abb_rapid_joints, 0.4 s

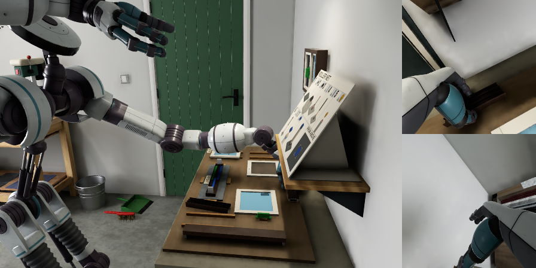R joints 23 128 31 132 -106 76 -2, 610 -323 675, 91 21 -36, 12 -96 -25, 119, tips 21 -14 152, 30 130 154, 6 130 155. L joints 72 25 -31 60 42 -59 12, 971 277 35, 3 -17 -98, -100 2 -3, 37, tips 21 -29 153, 29 -86 155, 5 -86 154. Torso joints 488. Base. Camera 805 -997 653, -17 94 -28, 99 17 -4
T_ROB_R: MoveAbsJ [23.0,128.3,30.9,131.6,-106.5,75.7,-1.6], vmax, fine, tool0;
T_ROB_R: g_MoveTo 119.0;
T_ROB_R: Set_thumb [21.3,-13.6,151.9];
T_ROB_R: Set_index [29.9,129.6,153.6];
T_ROB_R: Set_middle [5.7,130.2,154.5];
T_ROB_L: MoveAbsJ [71.6,25.3,-31.0,59.8,41.6,-58.7,12.4], vmax, fine, tool0;
T_ROB_L: g_MoveTo 36.6;
T_ROB_L: Set_thumb [21.2,-28.9,153.0];
T_ROB_L: Set_index [29.1,-85.8,154.6];
T_ROB_L: Set_middle [5.3,-85.9,153.9];
Set_torso [488.1];
Set_base [0.0,0.0,0.0];

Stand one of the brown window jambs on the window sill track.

T_ROB_R: MoveAbsJ [24.6,126.0,30.4,132.6,-107.6,74.9,-3.2], vmax, fine, tool0;
T_ROB_R: Set_thumb [21.3,-13.5,151.9];
T_ROB_L: MoveAbsJ [71.6,26.5,-30.5,63.7,41.2,-61.0,14.1], vmax, fine, tool0;
T_ROB_L: g_MoveTo 21.7;
T_ROB_L: Set_thumb [23.1,-49.1,148.0];
T_ROB_L: Set_index [29.3,-70.3,150.7];
T_ROB_L: Set_middle [6.1,-78.6,152.0];
Set_base [0.0,-0.1,0.0];
